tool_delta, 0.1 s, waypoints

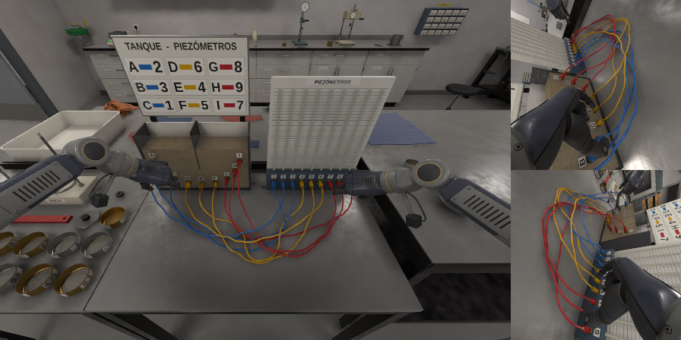R 306 486 427, 9 88 47, -98 0 20, 42, tips 15 8 120, 15 87 122, 6 43 74, -10 40 66, -21 39 59. L -299 466 439, -17 90 40, -98 -12 -16, 42, tips 15 -8 120, 15 -87 122, 6 -43 75, -10 -41 66, -21 -39 59. Base. Head 0 41. Camera 622, 0 66 75, 100 0 0

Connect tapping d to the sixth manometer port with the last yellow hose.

R510472473503499504505t500496503i500502502m500500500r500500500l499500499 L512529472500500499505t500504503i500498501m500500500r500500500l500500500 B500500500 E499500
